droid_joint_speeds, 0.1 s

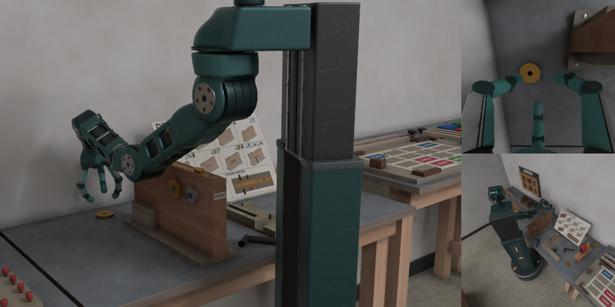R joints 59 51 59 -29 -76 -149, 330 -550 80, -12 -6 -99, 7 100 -7, 60, tips 0 -38 153, 33 19 152, -33 19 152. Torso joints 539. Base. Camera 324 1139 592, -21 -95 -23, -98 22 0

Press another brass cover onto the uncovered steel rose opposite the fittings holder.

[0.19, 0.24, -0.48, 0.33, 0.23, 0.05, 0.59, 0.000, 0.000, 0.000, 0.000, 0.000, 0.000, 0.000, 0.000, 0.000, -0.001, 0.000, 0.000, 0.00]
